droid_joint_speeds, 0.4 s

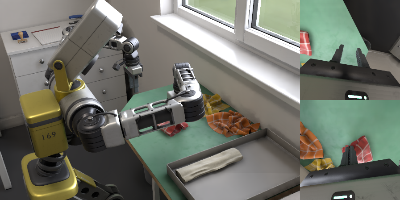R joints 98 15 -97 85 98 -86 -17, 463 -23 79, 0 0 -100, -100 8 0, 2. L joints 116 65 -112 118 100 -86 50, 380 273 102, 0 0 -100, 1 100 0, 40. Torso joints 297. Base. Camera -151 -1078 875, 35 79 -50, 90 -44 -5

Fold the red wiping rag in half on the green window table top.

[0.00, 0.00, 0.01, 0.00, 0.00, -0.01, 0.00, 1.00, 0.00, 0.00, 0.00, 0.00, 0.00, 0.00, 0.00, 0.64, 0.000, 0.000, 0.000, 0.000]
